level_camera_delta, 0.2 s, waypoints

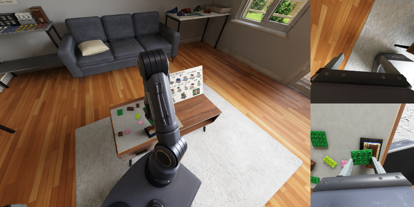R -28 712 415, -1 100 0, 61 1 -79, 56. L -626 648 -107, 0 100 0, 66 0 75, 110. Base. Head -49 50. Camera 1245, 0 77 64, 100 0 0

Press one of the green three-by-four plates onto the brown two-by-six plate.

R532503487500515500490 L500500500 B500500500
